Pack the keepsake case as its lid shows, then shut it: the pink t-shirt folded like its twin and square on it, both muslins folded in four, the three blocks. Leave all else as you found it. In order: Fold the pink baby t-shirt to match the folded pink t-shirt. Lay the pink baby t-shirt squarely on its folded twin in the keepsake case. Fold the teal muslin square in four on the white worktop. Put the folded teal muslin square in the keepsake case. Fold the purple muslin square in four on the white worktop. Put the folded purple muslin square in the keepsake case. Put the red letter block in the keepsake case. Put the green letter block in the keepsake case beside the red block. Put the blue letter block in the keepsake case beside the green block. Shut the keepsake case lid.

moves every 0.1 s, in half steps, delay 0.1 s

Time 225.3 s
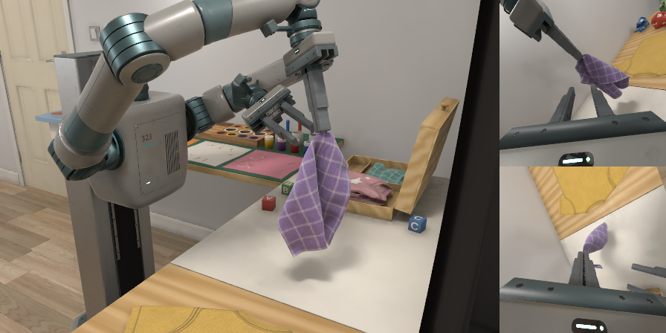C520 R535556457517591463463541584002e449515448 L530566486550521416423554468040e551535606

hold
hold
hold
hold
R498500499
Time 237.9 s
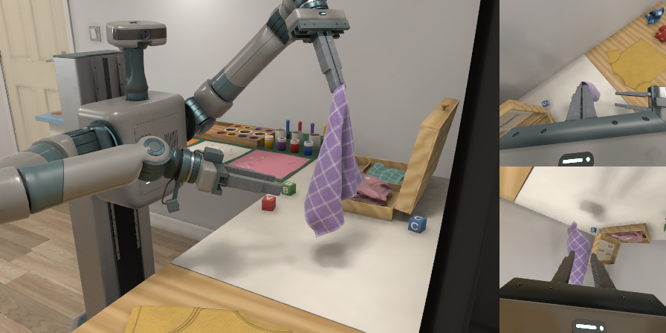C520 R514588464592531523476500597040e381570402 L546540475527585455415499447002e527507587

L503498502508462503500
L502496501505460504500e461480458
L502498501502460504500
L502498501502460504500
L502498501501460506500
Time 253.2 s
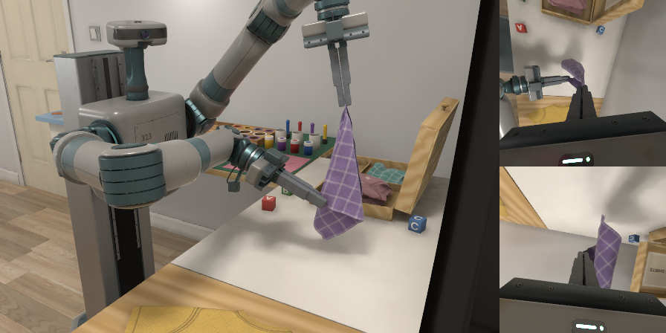C520 R541601470583541461542500591002e449563420 L550548476516598486596481478002e513506563

R485482474504472511500 L506498509494504501500
R484478471503468512500 L507498508494504501500
R486476469503466512500 L508498509494504501500
R487474470503466510500 L510498510494504501500
R487474470503468510500 L510498510496504502500
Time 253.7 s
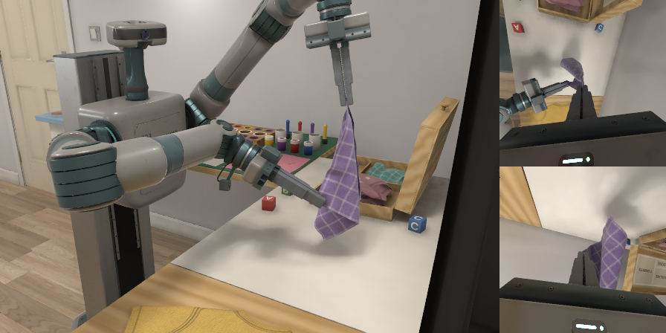C520 R539597464585548480523501597002e427560410 L551548477515597482595481476002e516506568

R487470470502468511500 L510498510494506501500
R488468469501470516500e424470485 L512498511494508501500
R488466466501470518500 L512500514493508500500
R490460467499470522500 L514502515493510502500
R489458464498470523500 L515504514492510501500
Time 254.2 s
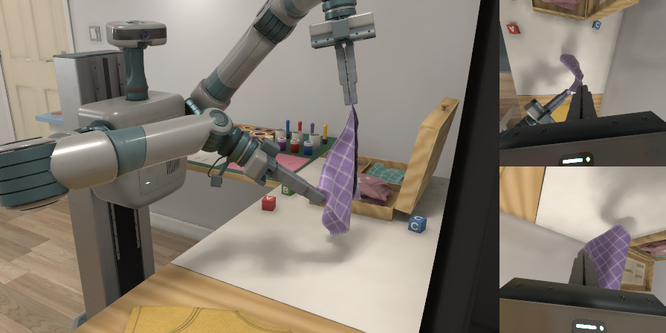C520 R536591456582558500500501600002e411555407 L554548479514596477594480472002e519506573

R492454464498472523500 L516506512492510501500
R492456464498472523500 L515508514493510500500
R493456470496470522500 L513506512494510501500
R494460475496470522500 L513508512494510501500
R496464479490472517500 L512508511494510501500
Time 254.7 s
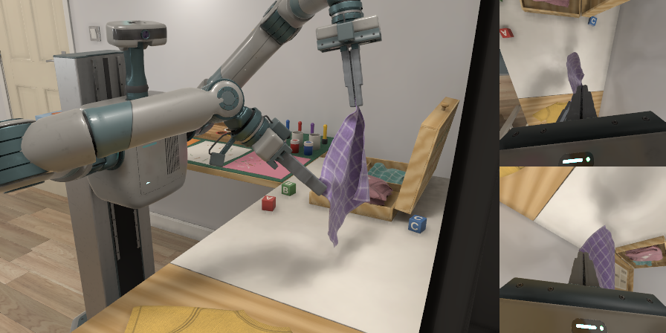C520 R534582448569571515478501598002e410550408 L557550481511595472592479466002e524507579

R498466483484472515500 L510510510494508501500
R498468486479474512500 L510510510496508499500
R500466487476474509500 L508512509496506499500
R500468487476476509500 L508514509496506499500
R501470486476476509500e534470521 L508516509496508499500
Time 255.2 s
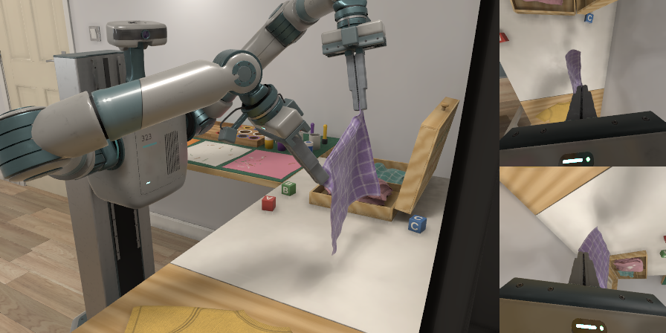C520 R534575444558580518458510590002e417545411 L560552482509594468589478461002e528509584

R502474487476476509500e536470522 L508518506496508499500
R501476488476476509500 L507520508497508498500
R500482490476476509500 L505522506497506498500
R500488490476474509500 L505522506496506499500e512510514
R502492491480474507500 L505526506496506499500
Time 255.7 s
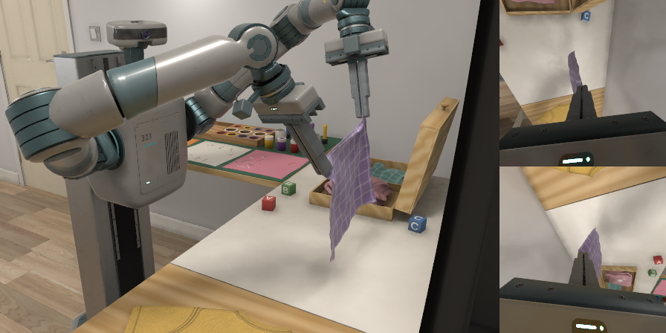C520 R534571441549586513442521578002e423539415 L562557483508593464587476457002e531511588

R502496491484474508500 L505530506496506499500
R502498491487474508500 L505538506
R500500493490474507500 L504544505497504500500
R502504494490474507500 L504550505497504500500
R501506496491474506500 L504550505497504500500
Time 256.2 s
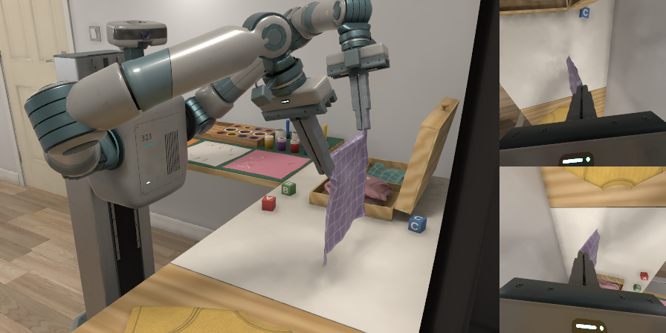C520 R535570438541590512426525563002e429539418 L563565483507592461585475455002e535514592

R501504496492482504500 L502536504
L501518506
hold
hold
hold
